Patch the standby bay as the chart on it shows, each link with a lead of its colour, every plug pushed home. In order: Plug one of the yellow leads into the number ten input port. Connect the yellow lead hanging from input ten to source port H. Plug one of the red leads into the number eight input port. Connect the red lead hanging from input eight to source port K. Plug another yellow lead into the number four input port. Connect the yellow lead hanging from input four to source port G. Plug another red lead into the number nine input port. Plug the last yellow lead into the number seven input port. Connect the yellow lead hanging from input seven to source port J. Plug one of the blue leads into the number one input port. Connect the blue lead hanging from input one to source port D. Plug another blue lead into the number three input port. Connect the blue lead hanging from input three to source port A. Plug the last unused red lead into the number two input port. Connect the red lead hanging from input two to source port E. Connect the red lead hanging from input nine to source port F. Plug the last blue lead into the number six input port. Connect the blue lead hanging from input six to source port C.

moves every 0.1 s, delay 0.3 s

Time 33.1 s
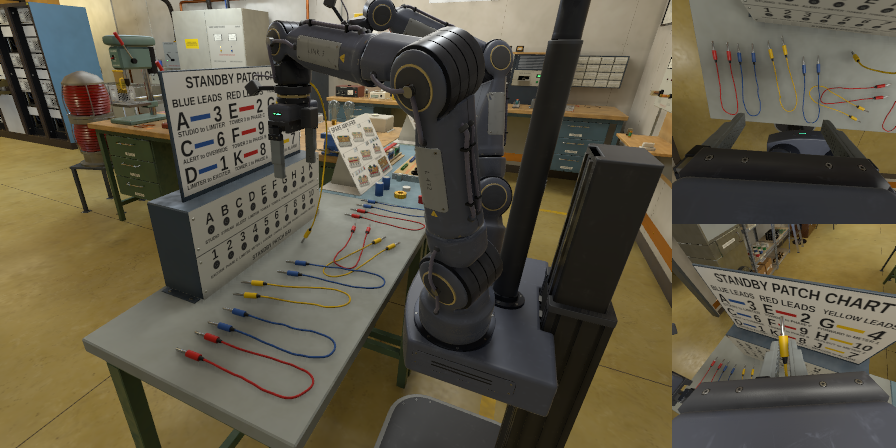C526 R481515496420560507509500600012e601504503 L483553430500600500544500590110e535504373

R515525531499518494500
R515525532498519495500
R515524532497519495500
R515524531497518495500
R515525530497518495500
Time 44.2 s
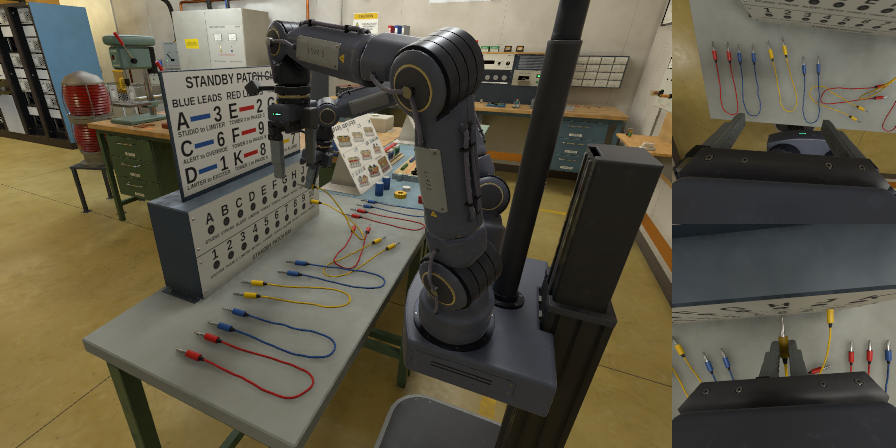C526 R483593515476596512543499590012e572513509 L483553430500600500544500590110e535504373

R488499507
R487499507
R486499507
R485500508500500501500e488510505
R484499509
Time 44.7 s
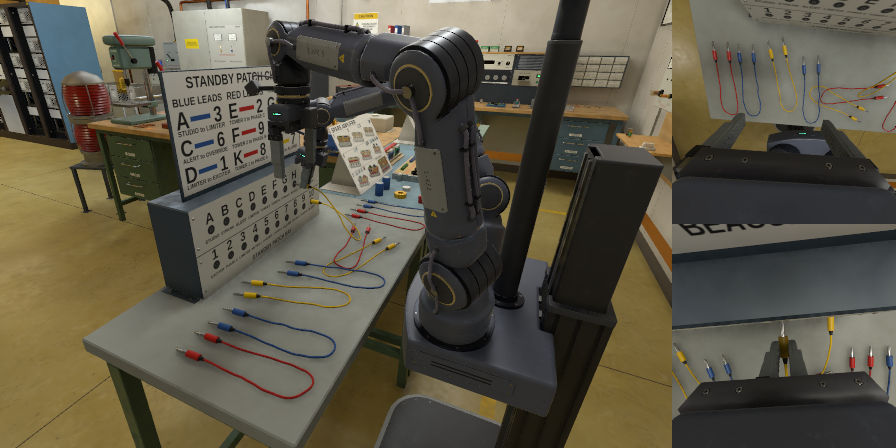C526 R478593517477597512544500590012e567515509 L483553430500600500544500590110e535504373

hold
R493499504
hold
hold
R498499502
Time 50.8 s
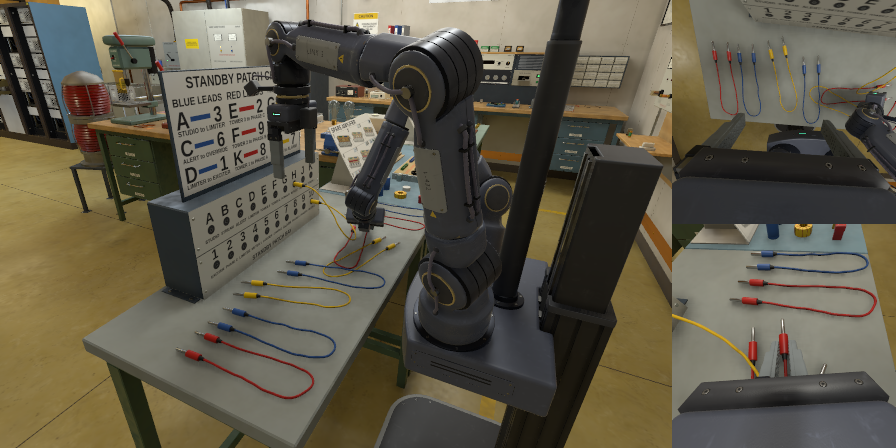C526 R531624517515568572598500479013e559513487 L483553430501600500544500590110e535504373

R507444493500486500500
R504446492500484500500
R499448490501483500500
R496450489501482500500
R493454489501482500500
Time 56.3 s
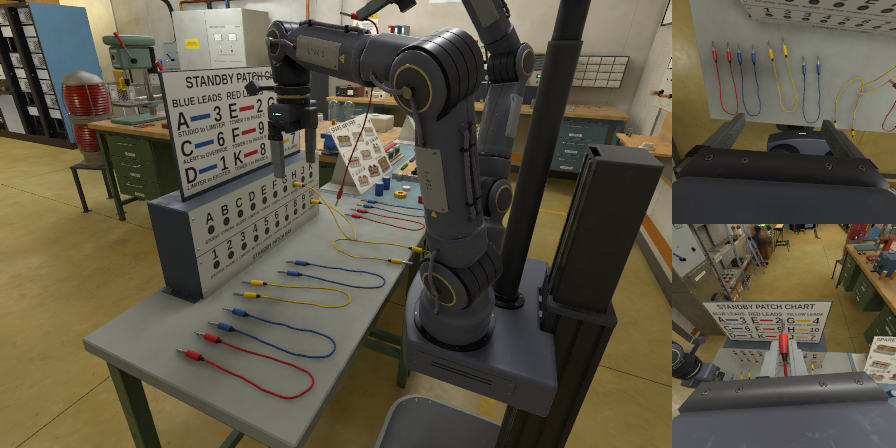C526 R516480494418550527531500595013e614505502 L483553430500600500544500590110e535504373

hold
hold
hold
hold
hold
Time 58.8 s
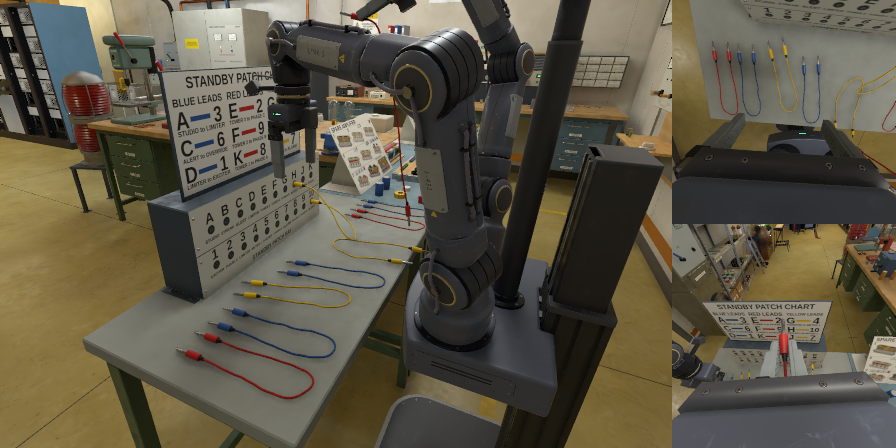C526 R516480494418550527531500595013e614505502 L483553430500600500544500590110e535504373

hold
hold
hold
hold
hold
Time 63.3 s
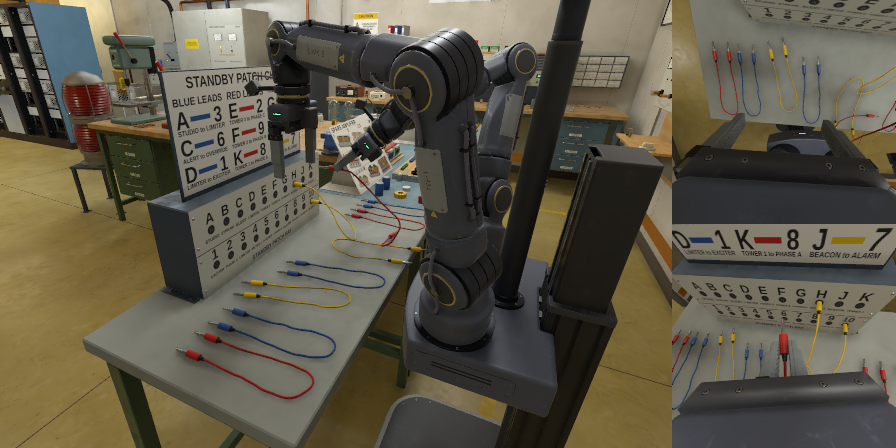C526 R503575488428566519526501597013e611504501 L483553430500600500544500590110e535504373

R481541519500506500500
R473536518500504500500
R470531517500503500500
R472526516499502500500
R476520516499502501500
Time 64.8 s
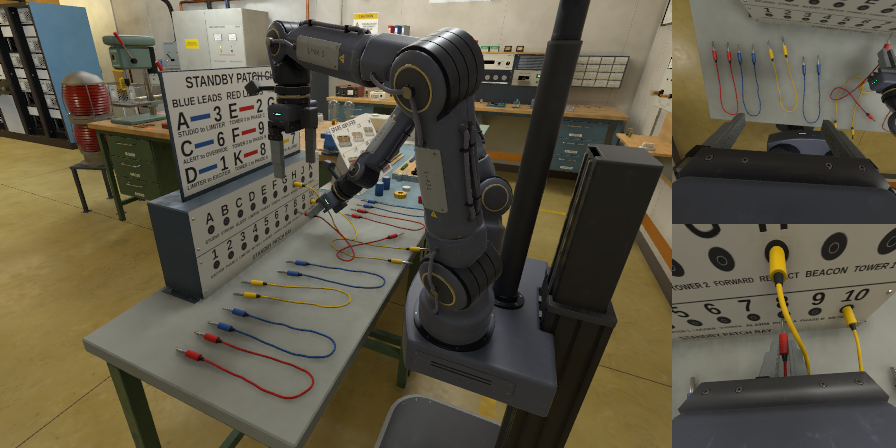C526 R483615514433567532544500590013e566511496 L483553430500600500544500590110e535504373

hold
hold
R496500502
R492500504e493503497
R489500506e492503496
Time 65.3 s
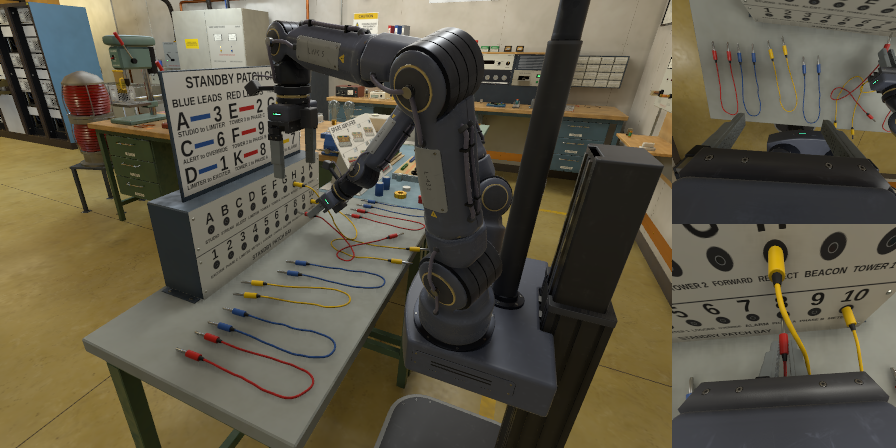C526 R483615514433567532544500590013e566511496 L483553430500600500544500590110e535504373

R487499506e491504497
R486499506e491504499
R485498506e491504499
R484498507e491505500
R482497507e491506501
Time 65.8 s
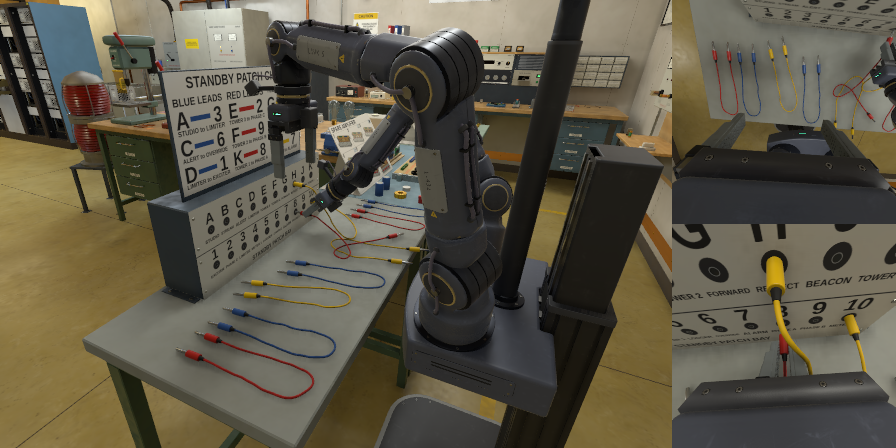C526 R479616516434568532544500590013e562512495 L483553430500600500544500590110e535504373

R484497507e493505503
R491498503e496503503
Re498502503
hold
hold
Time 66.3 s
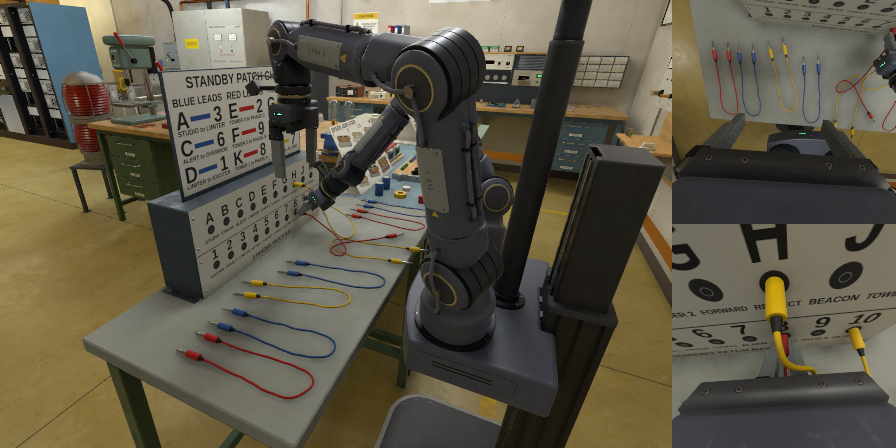C526 R475616519434568532544500590013e560514494 L483553430500600500544500590110e535504373

R496498500
R499498498
R500498498
R500498498500499501513
hold
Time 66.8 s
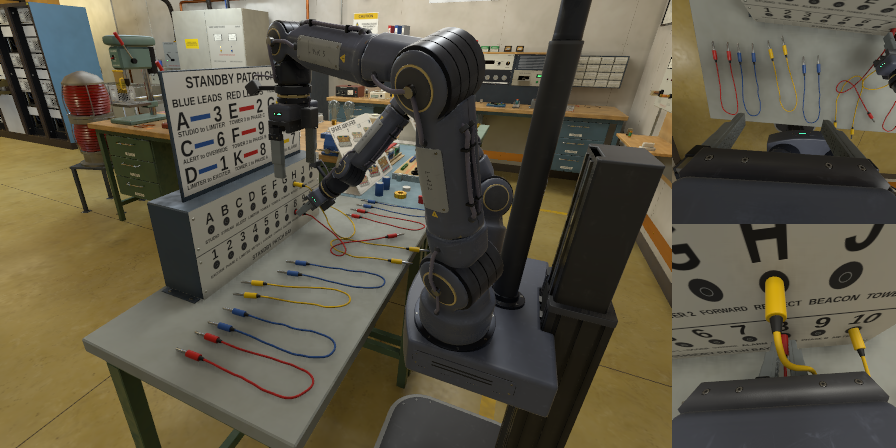C526 R475616519434568533545500590013e560513494 L483553430500600500543500590110e535504373

hold
hold
hold
hold
hold
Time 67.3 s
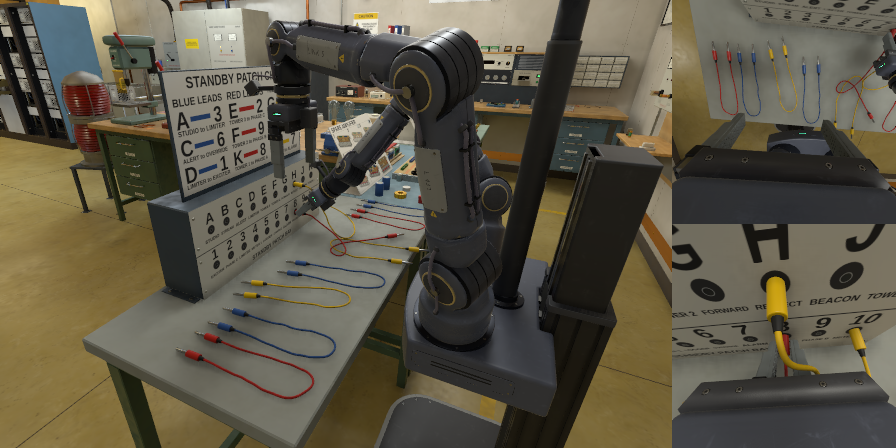C526 R474615518434568532544501590026e561513495 L483553430500600500543500590110e535504373

hold
hold
R510490496500502500500
R518481492500505500500
R520480491499506498500e517485466
R517484494498507496500e512489462
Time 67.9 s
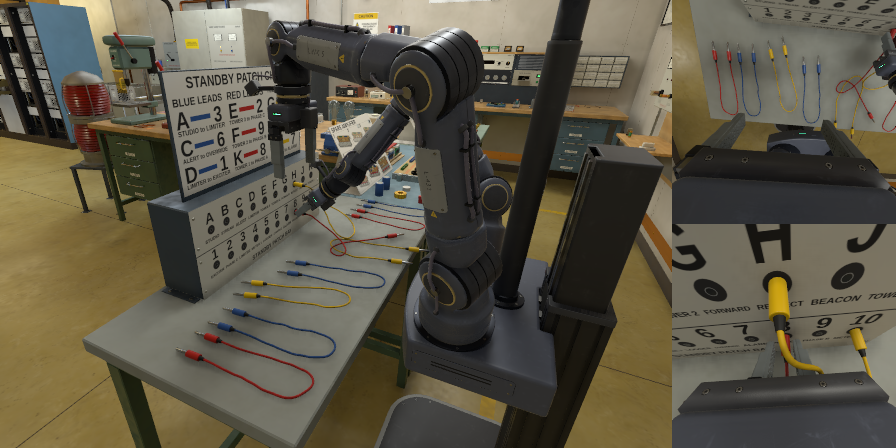C526 R475615518434567532544500590026e562512494 L483553430500600500544500590110e535504373

R514485494498507497500e513492467
R514486494498507497500e515493481
R515486494497507496500e518493501
R519484494495510493500
R526482492491514489500
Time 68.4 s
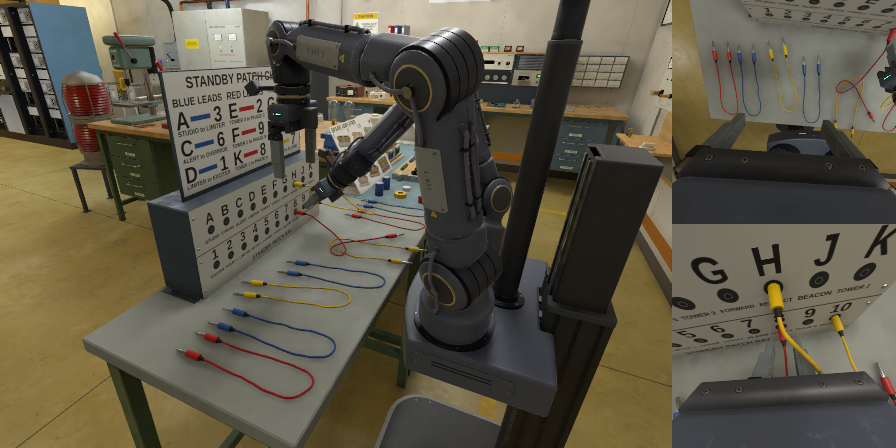C526 R483606514440571538554501584026e571506478 L483553430501600500543500590110e535505373

R530481489487517486500
R531483488486518485500
R529487489486518487500
R528490491487520490500
R528493494489524493500
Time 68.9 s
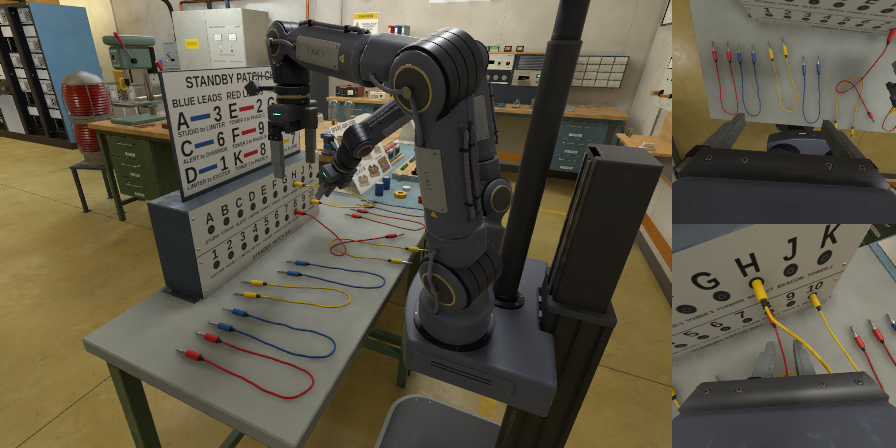C526 R495597510463585537573501569026e583503490 L483553430500600500544500590110e535504373

R528496496491527496500
R528499498494529498500
R527503499497531499500
R525505500499532499500
R524507501500532499500
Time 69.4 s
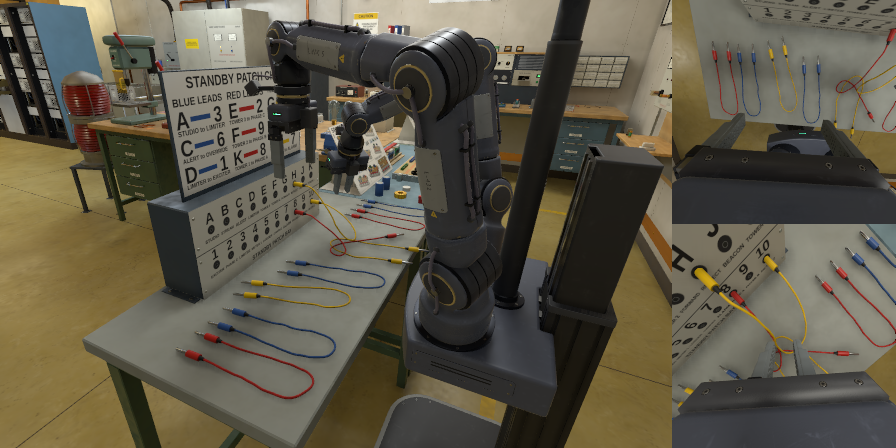C526 R510593506489596527595502532026e588503491 L483553430500600500544500590110e535504373

R524508501500531500500
R523510501500531500500
R523512502500532500500
R523514503500532500500
R524515503500532500500
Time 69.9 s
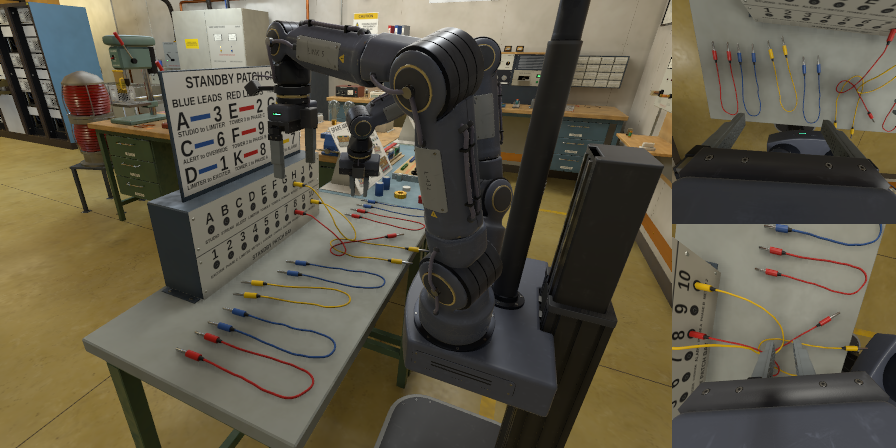C526 R523597506506596527597501474026e588502489 L483553430500600500544500590110e535504373

R526518503500532500500
R528521503500531500500
R533526504500530500500
R533529505500527500500
R525529503500519500500
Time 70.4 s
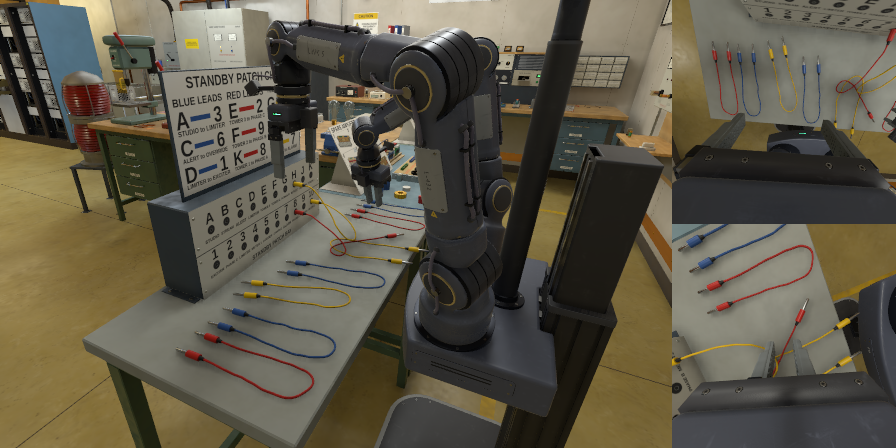C526 R536606508520596518565501424026e586503489 L483553430500600500544500590110e535504373

R516525502500511500500
R508517501500505500500
R503510500
R500505499
R500502499
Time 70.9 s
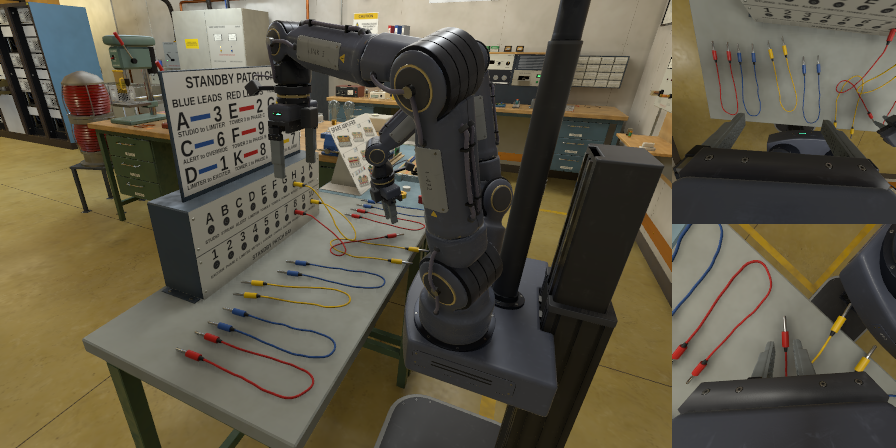C526 R549620510526596510533501406026e581504489 L483553430500600500544500590110e535504373

hold
R501500500
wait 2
R501506500
R501512500499501500500
R501516500
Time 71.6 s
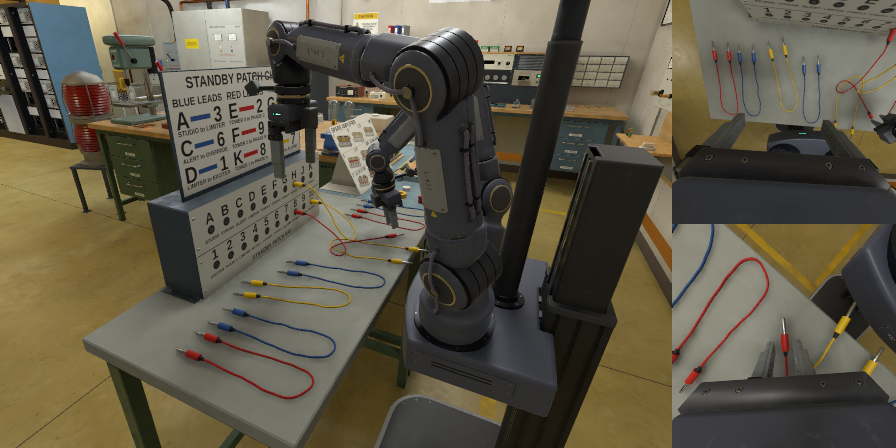C526 R548622510526596510533501406026e579504489 L483553430500600500544500590110e535504373

R501517500500501501500
R501516499500501501500
R501512499
R501507500
hold
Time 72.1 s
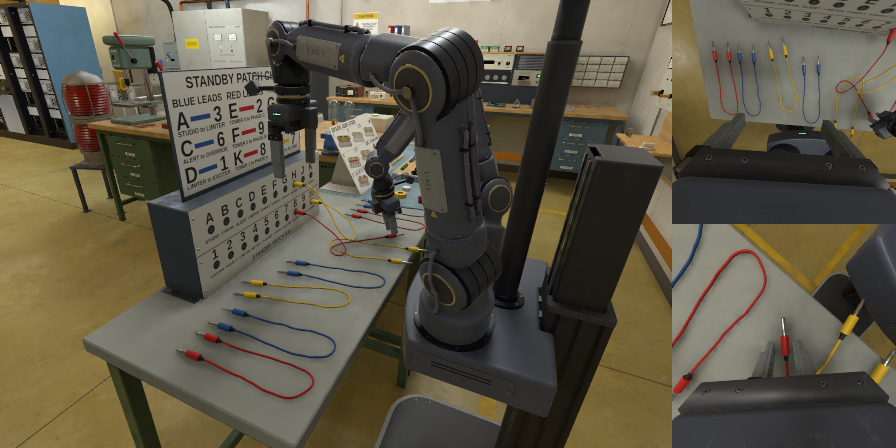C526 R549630510526596509532500405026e571507488 L483553430500600500544500590110e535504373

hold
R501499499500500500474
hold
R500500500
hold
hold
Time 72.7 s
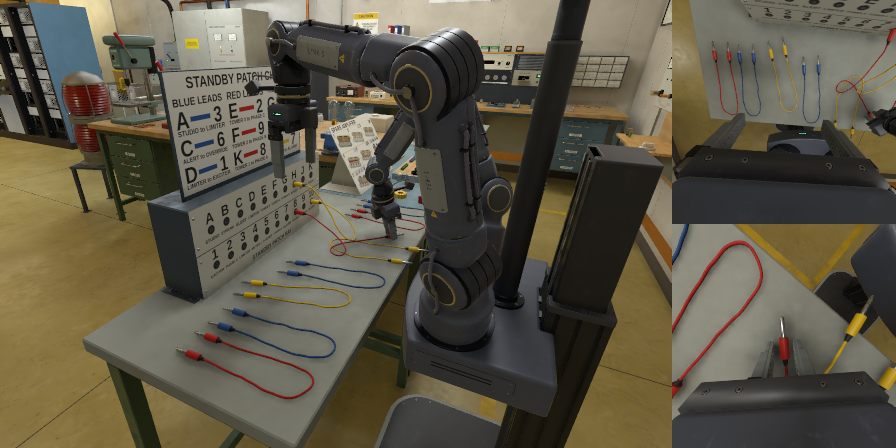C526 R549632509526596508531500405026e569508488 L483553430500600500544500590110e535504373

hold
hold
hold
R501488500500498500500
R500475500500494500500
R496469503500485500500
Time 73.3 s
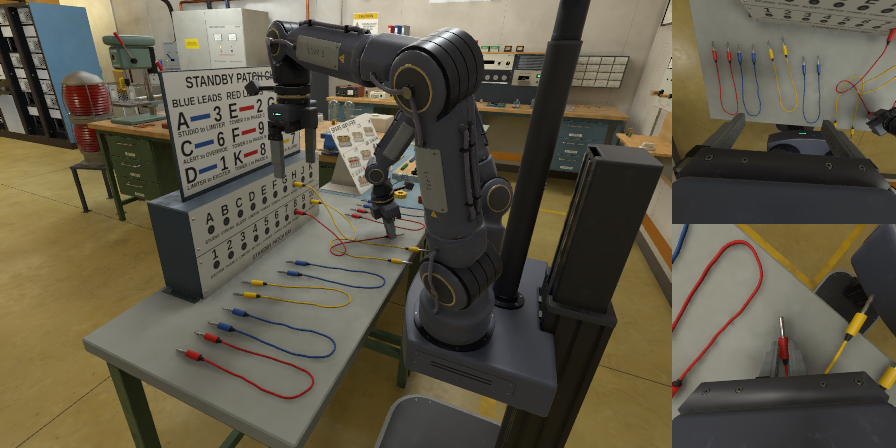C526 R548632510526596508531500405013e569508488 L483553430500600500544500590110e535504373

R491469507500476500500
R486471510500471500500
R482475512500470500500
R480479512501470500500
R479481513501469500500
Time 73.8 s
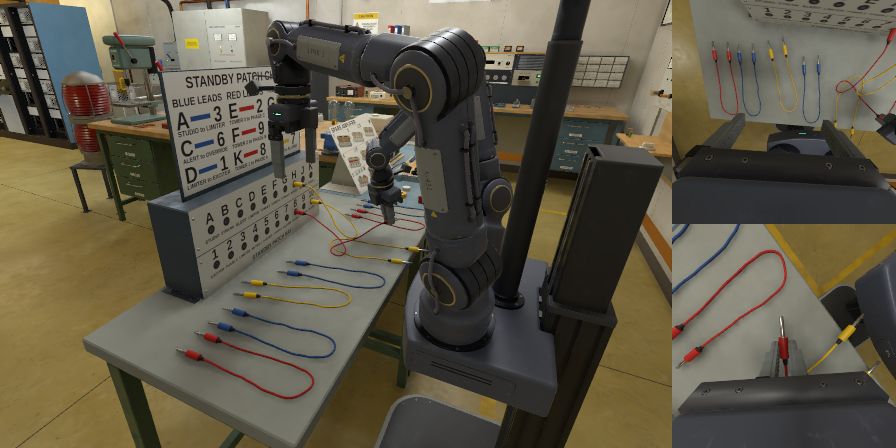C526 R544618512521596516560500420013e584503490 L483553430500600500544500590110e535504373

R479483512500469500500
R479484512500469500500
R479484512500469501500
R479484512500469501500
R480486511500470500500
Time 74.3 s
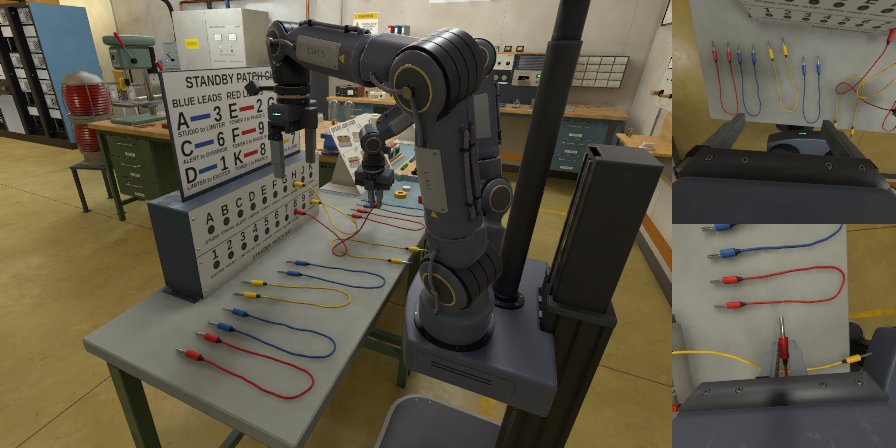C526 R533608519510596525594500465013e588503493 L483553430500600500544500590110e535504373

R480486511500469500500
R478486511500469501500
R478486510500470501500
R478486510501469500500
R478486511501469500500
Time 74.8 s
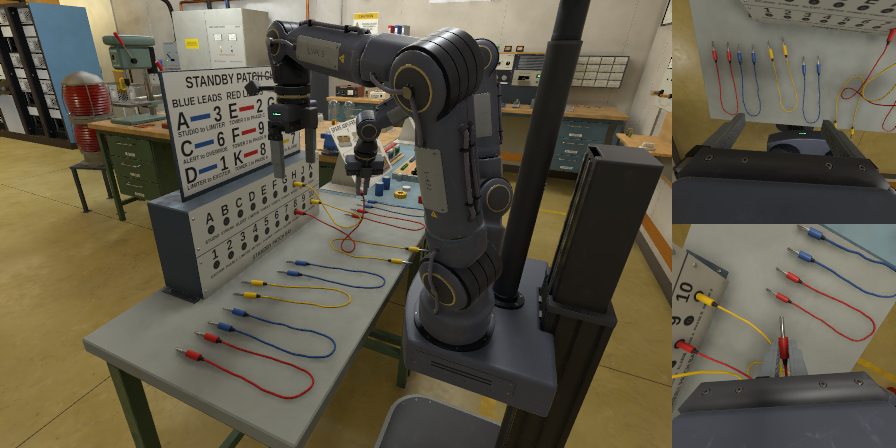C526 R521600526493596526597501523013e591504498 L483553430500600500544500590110e535504373

R476486512500470500500
R474485512500469501500
R473487512500470501500
R472490513500472500500
R475497512500480500500
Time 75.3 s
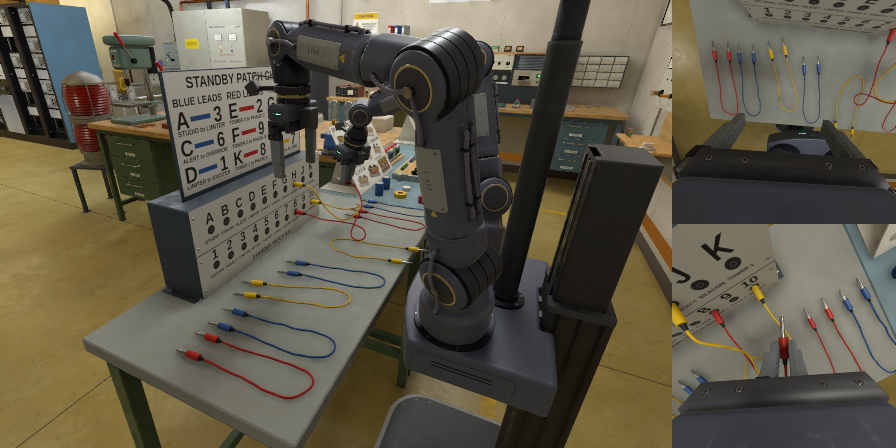C526 R508593532480596519570500571013e589505502 L483553430500600500544500590110e535504373

R480503509500488501500
R488505506501495501500
R492504503
R496502502
R499501501500500500500
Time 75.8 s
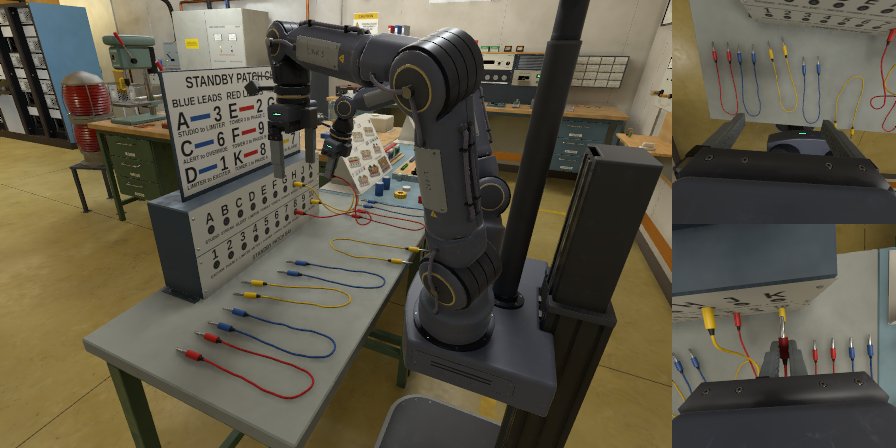C526 R496592538475596511544501590013e580509506 L483553430500600500544500590110e535504373

R500500500
hold
hold
hold
R497499501
R492499502
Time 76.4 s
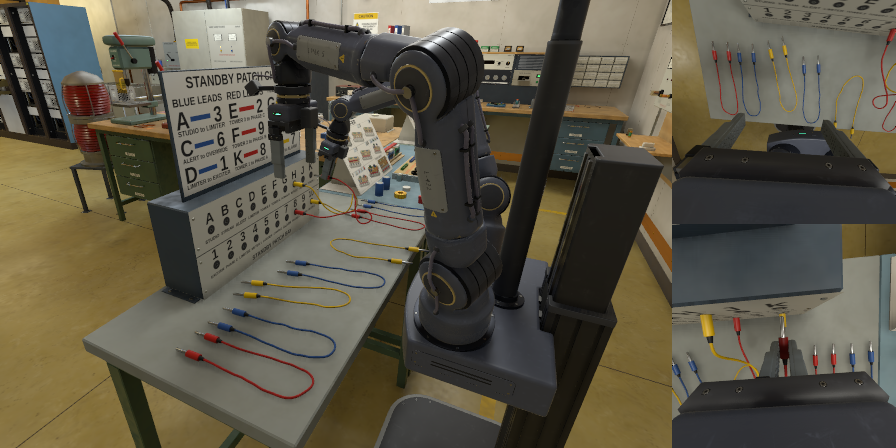C526 R495593538475596512544500590013e579509506 L483553430500600500544500590110e535504373

R488499504
R487499506
R487499507
R487499507
R485499507
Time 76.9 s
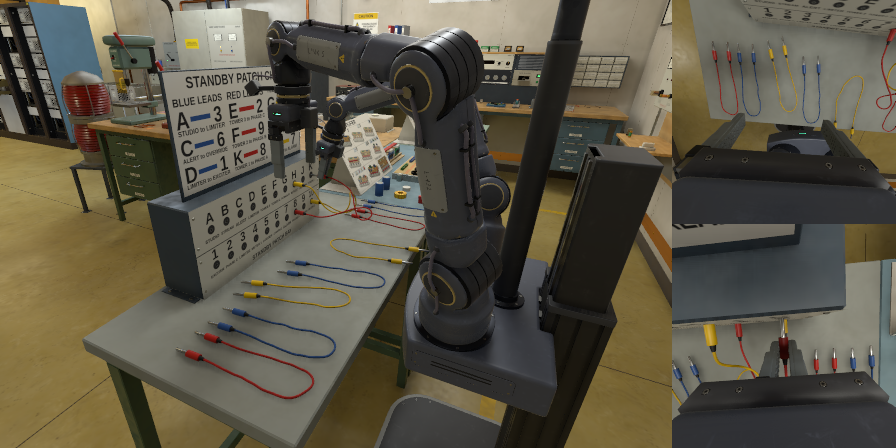C526 R490593540475596512544500590013e574511507 L483553430500600500544500590110e535504373

R485499507
R487499506
hold
hold
hold
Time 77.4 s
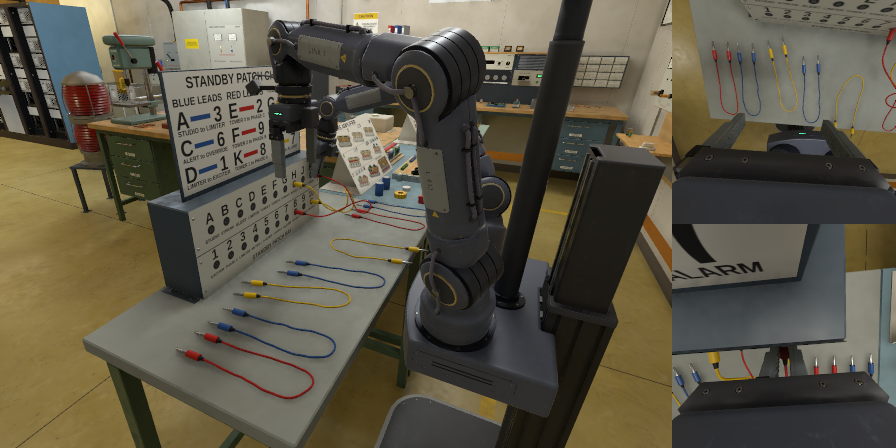C526 R485593542477597511544500590013e569514508 L483553430500600500544500590110e535504373

R498499501
R502499500
R502499499
R502499499501500501513
hold
R502499499500500500500
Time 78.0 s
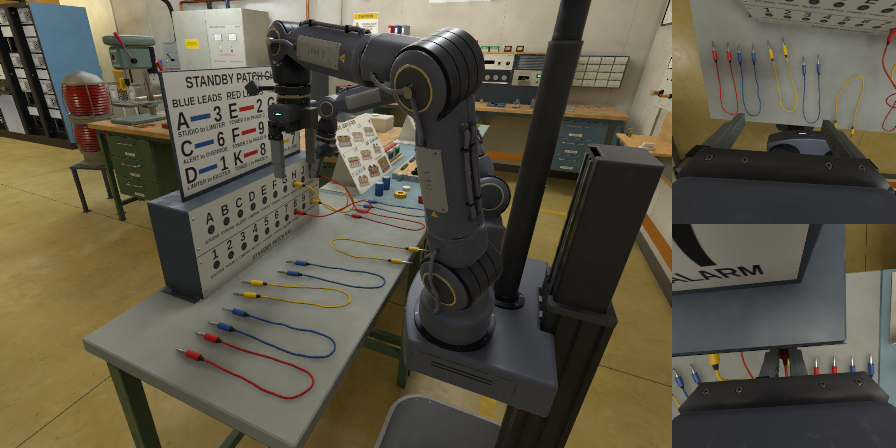C526 R485593542476596511544500590013e570513508 L483553430501600500543500590110e535504373

hold
hold
hold
hold
hold
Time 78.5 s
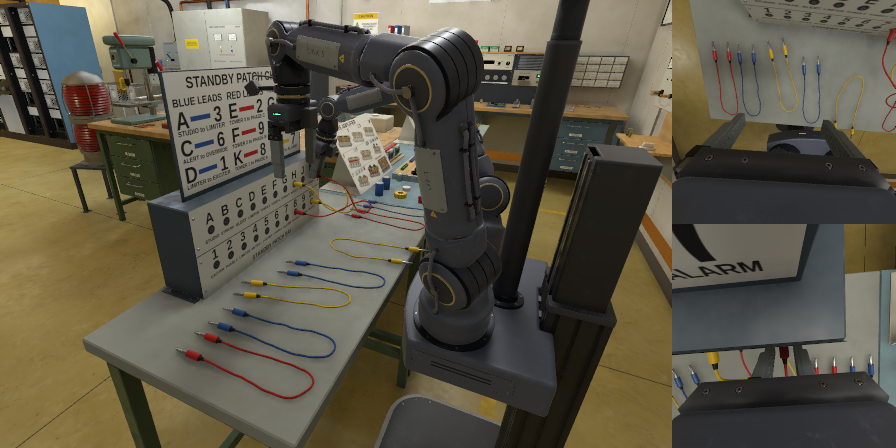C526 R486593542475596512544500590026e570513508 L483553430500600500544500590110e535504373

hold
R506488497500502500500 L499500488500501500488
R514477493500505500500 L497501476500501500466
R527475485501514501500 L495502463500502500500
R536480479501524502500 L493503455500503500460
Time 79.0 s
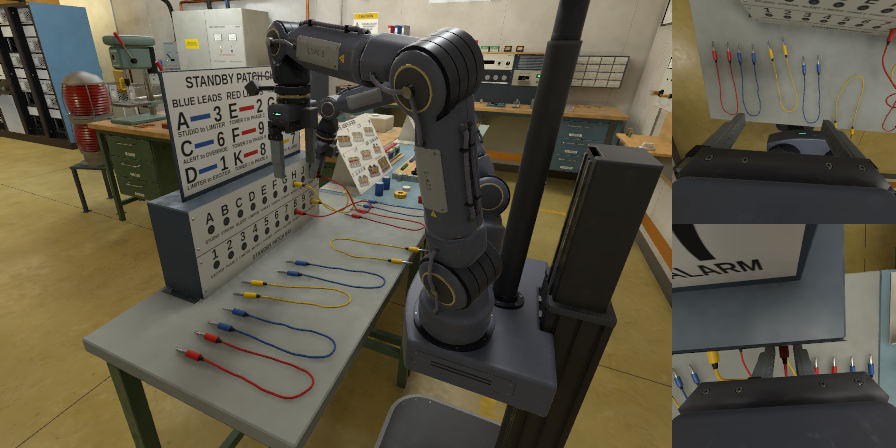C526 R486593542476596512544500590026e571513508 L483553430501600500544500590110e536504372

R540487475501529502500 L493503451500503500460
R541493474501531501500 L492504450500503500460
R539498476502531500500 L492504451500504501460
R537500477502531500500 L492504451499504501462
R536501477502531501500 L492503451499504500500
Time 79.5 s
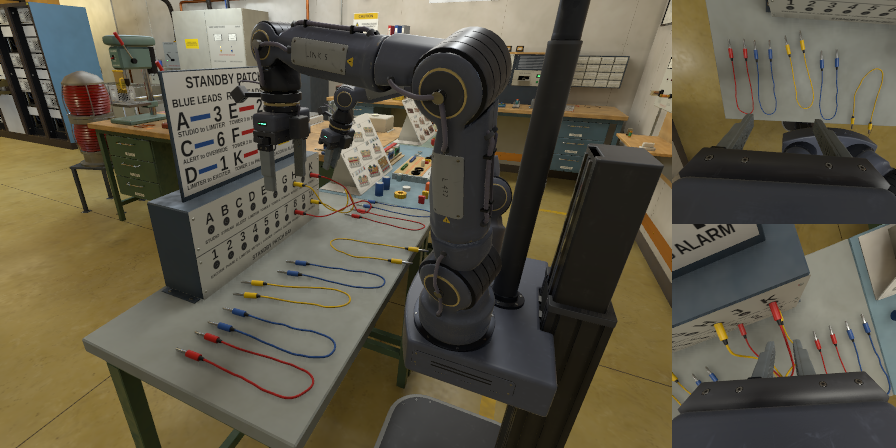C526 R502583532479595522574501567026e589504499 L479555408501600500548499588071e543505362

R536501477502531501500 L492503451499503500500
R535502478501531500500 L493503452500503500500
R535502478501532500500 L493503453500503500500
R534502478502531499500 L495502463
R534503478502531499500 L497501475499501501500
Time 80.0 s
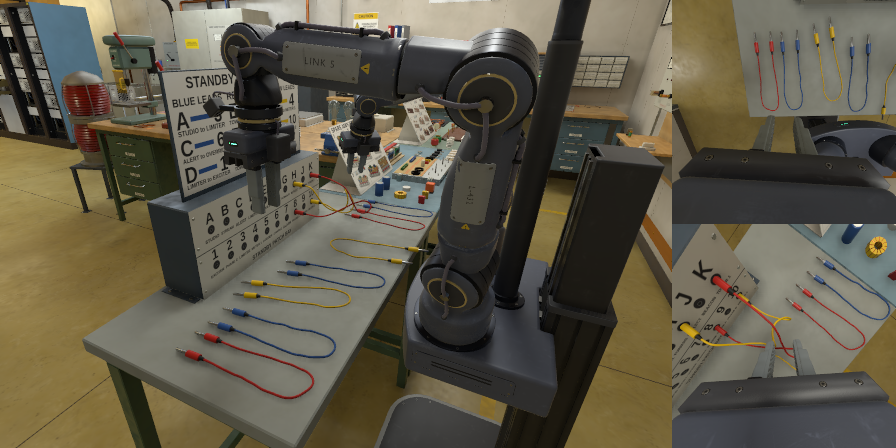C526 R522583520494594533599501516026e600503497 L474557382500600500554500584026e548505358

R534504477502531499500 L499500487
R534504477501531499500
R534505477501531499500
R534507477501531499500
R534510476501531498500
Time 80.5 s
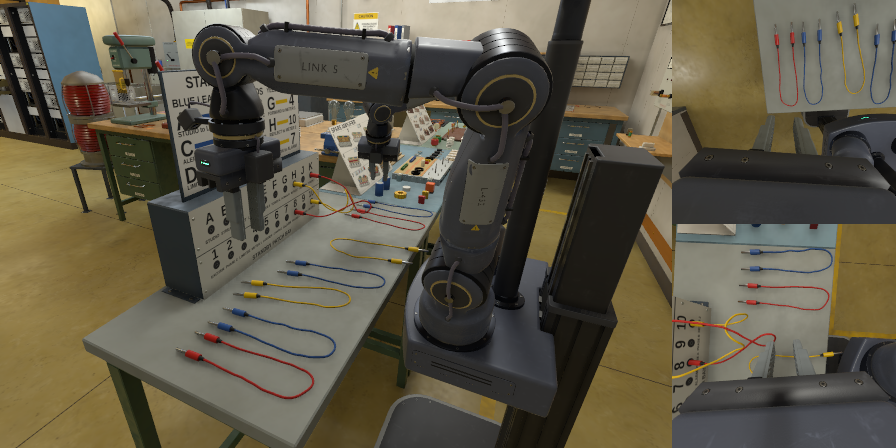C526 R539585508515593535592501460026e604503497 L471558367500600500556500583026e549505358

R532511476501530498500
R527513479501527498500
R522513483501522499500
R519514485500520499500e501498493
R514516488500518499500e497495480
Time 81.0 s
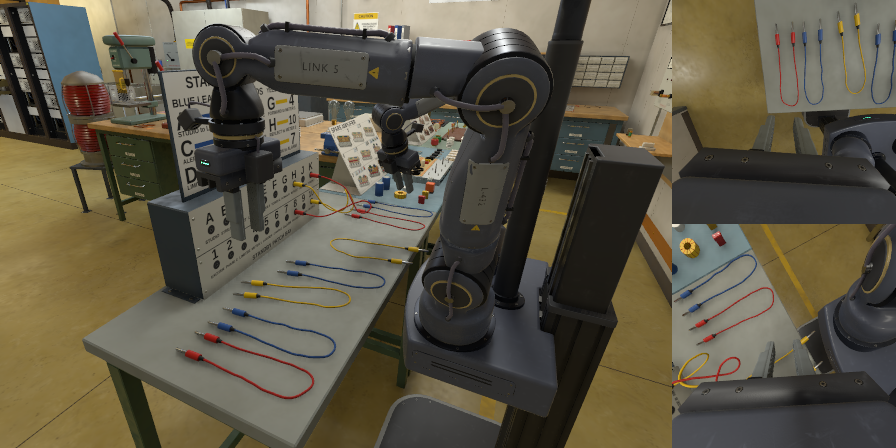C526 R557590495534591523556500417026e606503497 L471558367500600500556500583026e549505358

R508517492500515499500e491494472
R506518495500514499500e488495471
R505519496500514500500e487497473
R503524496500516499500e476499467
R498535498500522499500e453503453
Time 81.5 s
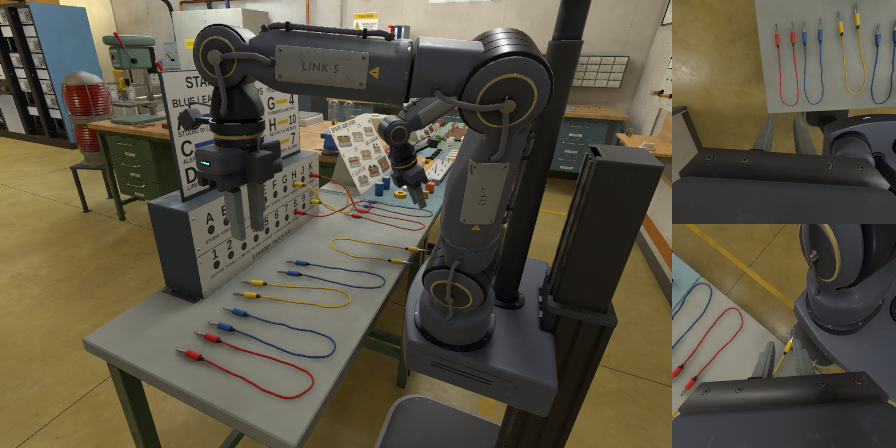C526 R564598489542590511525500403026e603501487 L471558367500600500556500583026e549505358

R494539501500524499500e441509453
R494534502500520499500e446514466
R496524502500513500500e461513480
R498515501500506501500e477509488
R500508501e487506492
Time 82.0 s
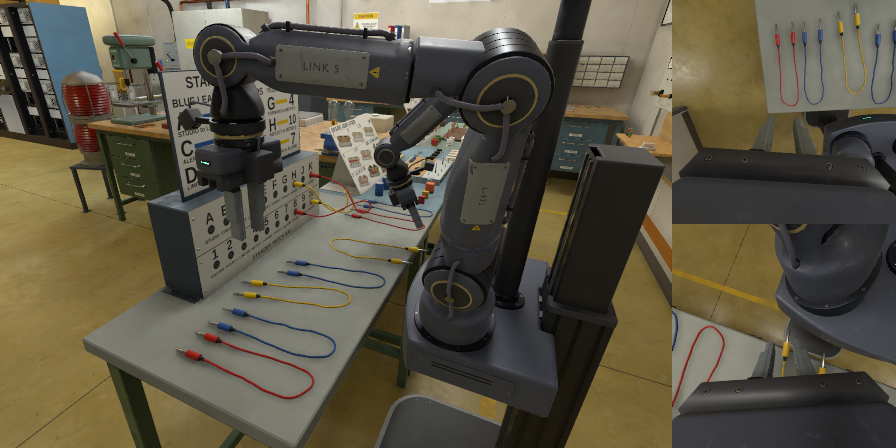C526 R563615488545589495489501401026e579504466 L471558367500600500556500583026e549505358

R500504500e493505493
R500502500e496503494
R501500501500501500500e498502497
hold
R501500500
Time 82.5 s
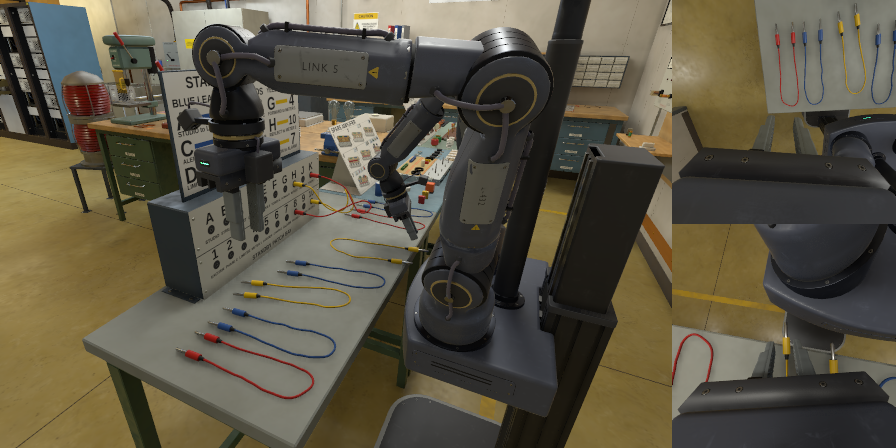C526 R561621488545589492481501402026e571507461 L471559367500600500556500583026e549505358

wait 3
L502499501
hold
L502498501
hold
hold
R502511499499502501500e488507495
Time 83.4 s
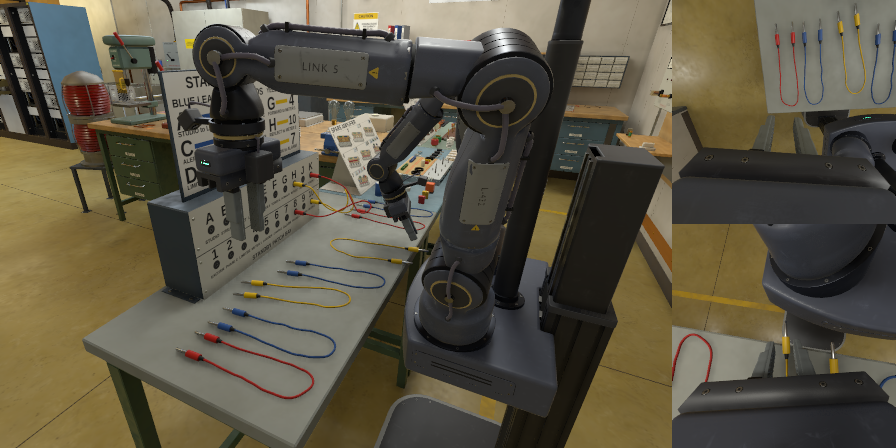C526 R561621488545589491480501402026e571508461 L471558367500600500556500583026e549505358

R502522498499504501500e475514491
R502525499e472515494
R501520500
R502512500
hold
